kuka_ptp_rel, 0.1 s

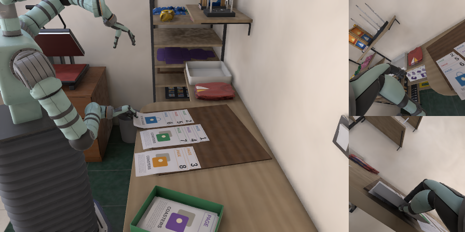R joints 18 12 -60 92 81 111 -115, 438 -91 33, 68 -23 -69, 56 -44 70, 0, tips 12 32 106, 14 43 105, 5 37 58. L joints 115 49 -86 109 106 -92 114, 466 40 365, 0 0 -100, -100 0 0, 81, tips 13 10 103, 18 -89 104, 3 -90 105. Torso joints 344. Base. Camera -56 -1208 722, 47 73 -49, 84 -54 0

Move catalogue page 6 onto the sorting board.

R: GRIP(11.2)
R: SET_thumb({thumb_x -0.1, thumb_y -9.9, thumb_z -0.1})
R: SET_index({index_x -0.2, index_y 11.3, index_z 0.1})
R: SET_middle({middle_x 0.0, middle_y 0.0, middle_z 1.0})
